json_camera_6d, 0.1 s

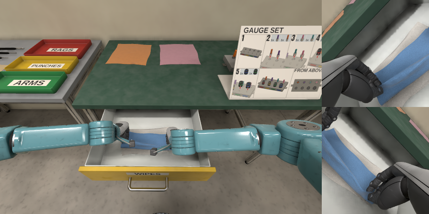R 44 170 598, 0 73 68, -3 -68 73, 0, tips 16 44 123, 25 54 125, 4 54 124. L -157 148 614, -1 73 68, -4 68 -73, 0, tips 15 -43 123, 19 -57 125, 4 -56 124. Base. Head 0 49. Camera 1312, 0 -66 -75
{"right": {"position": [0.044, 0.170, 0.598], "rotation": [-1.000, 0.020, -0.021, -0.029, -0.679, 0.734], "gripper": 0.000, "thumb": [0.016, 0.044, 0.123], "index": [0.025, 0.054, 0.125], "middle": [0.004, 0.054, 0.124]}, "left": {"position": [-0.157, 0.148, 0.614], "rotation": [0.999, 0.030, -0.024, -0.038, 0.681, -0.731], "gripper": 0.000, "thumb": [0.015, -0.043, 0.123], "index": [0.019, -0.057, 0.125], "middle": [0.004, -0.056, 0.124]}, "base": [0.000, 0.000, 0.000], "head": [0.001, 0.851]}

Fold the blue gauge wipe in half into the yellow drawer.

{"right": {"position": [0.044, 0.173, 0.597], "rotation": [-1.000, 0.021, -0.021, -0.029, -0.675, 0.738], "gripper": 0.001, "thumb": [0.019, 0.066, 0.111], "index": [0.020, 0.039, 0.117], "middle": [0.005, 0.047, 0.121]}, "left": {"position": [-0.157, 0.151, 0.614], "rotation": [0.999, 0.029, -0.024, -0.038, 0.675, -0.737], "gripper": 0.000, "thumb": [0.018, -0.066, 0.112], "index": [0.020, -0.040, 0.118], "middle": [0.005, -0.051, 0.121]}, "base": [0.000, 0.000, 0.000], "head": [0.001, 0.851]}
